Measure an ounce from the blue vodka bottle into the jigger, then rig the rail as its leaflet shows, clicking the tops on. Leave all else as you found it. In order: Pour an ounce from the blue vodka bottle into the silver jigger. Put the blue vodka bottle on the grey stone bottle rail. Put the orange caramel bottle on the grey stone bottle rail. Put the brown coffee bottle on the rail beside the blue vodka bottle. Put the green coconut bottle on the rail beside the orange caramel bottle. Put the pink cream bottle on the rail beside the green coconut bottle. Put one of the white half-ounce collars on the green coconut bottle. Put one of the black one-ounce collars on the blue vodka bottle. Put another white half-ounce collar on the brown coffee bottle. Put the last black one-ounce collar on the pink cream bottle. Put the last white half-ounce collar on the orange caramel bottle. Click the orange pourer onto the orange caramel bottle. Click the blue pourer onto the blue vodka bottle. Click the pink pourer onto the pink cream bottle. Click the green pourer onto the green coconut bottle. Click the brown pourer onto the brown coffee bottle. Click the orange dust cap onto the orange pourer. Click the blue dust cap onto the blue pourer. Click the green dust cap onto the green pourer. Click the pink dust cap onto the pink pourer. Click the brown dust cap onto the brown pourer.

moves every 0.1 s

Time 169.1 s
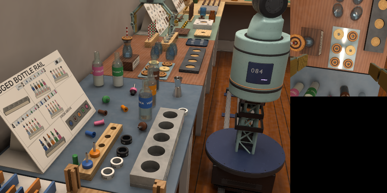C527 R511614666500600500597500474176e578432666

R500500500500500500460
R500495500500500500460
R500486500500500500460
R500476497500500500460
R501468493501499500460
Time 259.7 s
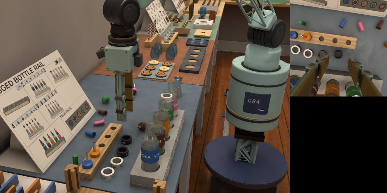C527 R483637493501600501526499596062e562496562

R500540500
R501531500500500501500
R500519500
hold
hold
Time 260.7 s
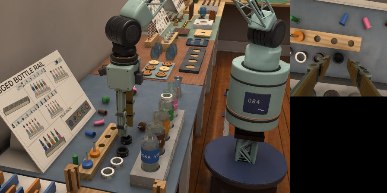C527 R484650493500600500526500596056e558502558

R501523499
R500524499499500500500
R500521499
R500515500
R500507500
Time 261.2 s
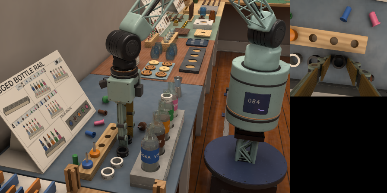C527 R484661492500600500526500596054e555507556

hold
hold
hold
R500500500500500500475
hold
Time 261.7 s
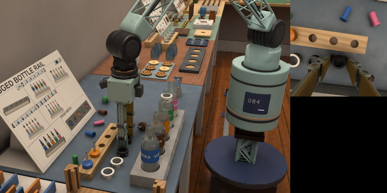C527 R484661493500600500526500596054e555507556

hold
hold
hold
hold
R500497500
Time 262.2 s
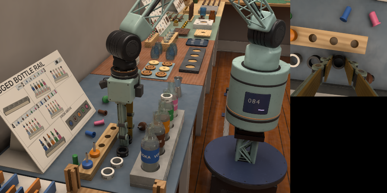C527 R484661493500600500526500596039e555507556

R500490500
R501479500
R501466498
R502457495500498500500
R504453490501495500500
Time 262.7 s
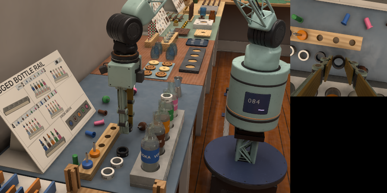C527 R484645491499600499524501597039e559500559

R506454485501493499500
R509457478501490499500
R511460472501488499500
R514464466501485500500
R516468462500483500500
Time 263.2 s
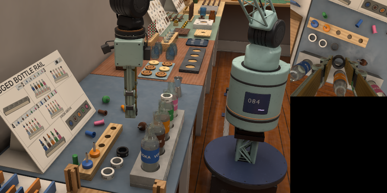C527 R490623478499600500503500600039e567496557

R517470459500482499500
R517472458500481499500
R517473457500481499500
R517474457499481500500
R517474457499481500500
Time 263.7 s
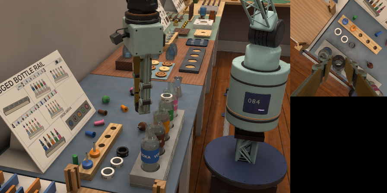C527 R499608456499600501469499595039e573500546

R516482460499482499500
R513498467499485499500
R509512476499489499500
R505519488
R501516496499498500500
